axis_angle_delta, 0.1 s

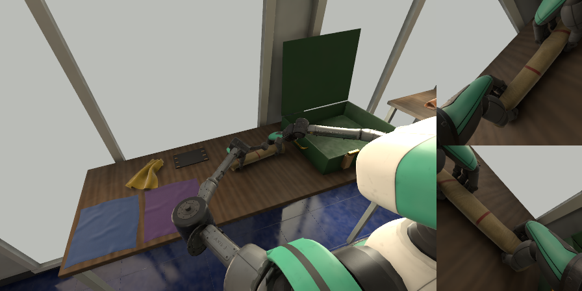R 667 -93 15, 2 1 -100, 96 29 3, 24, tips 15 29 124, 21 69 125, 4 67 125, -12 68 122, -28 66 109. L 654 89 15, 2 -1 -100, -97 23 -2, 26, tips 16 -25 124, 20 -69 125, 4 -64 125, -13 -61 121, -28 -63 109. Base. Camera 7 337 700, 75 -18 -63, -29 -95 -8

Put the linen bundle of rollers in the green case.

right position: 0.0 0.0 -0.2; rotation: -0.29 0.96 -0.05 0.2; gripper: 0.6; thumb: 0.1 1.8 -0.5; index: 0.0 -0.9 -0.2; middle: 0.0 -0.3 -0.1; ring: 0.0 -0.2 -0.1; little: 0.0 0.1 0.0
left position: 0.0 0.1 -0.3; rotation: 0.23 0.95 -0.22 0.1; gripper: 0.9; thumb: 0.0 -1.9 -0.5; index: 0.0 1.1 -0.2; middle: 0.0 0.5 -0.2; ring: 0.0 0.0 0.0; little: 0.0 -0.1 0.0
base: 0.0 0.0 0.0
